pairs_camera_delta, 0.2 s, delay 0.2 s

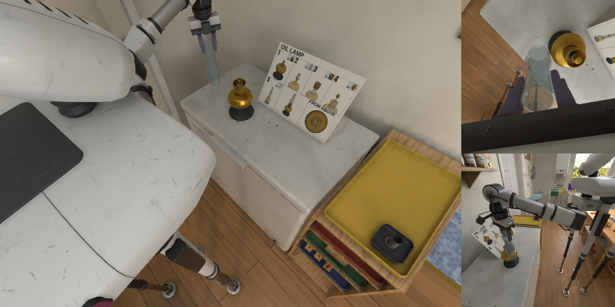R -87 -426 880, 9 57 81, 96 -26 7, 39. Base. Camera 818, -9 -57 -82

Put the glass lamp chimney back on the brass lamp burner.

position x=+90 y=-11 z=-38 rotation rx=+0.1 ry=+0.0 rz=+0.1 grip=-6
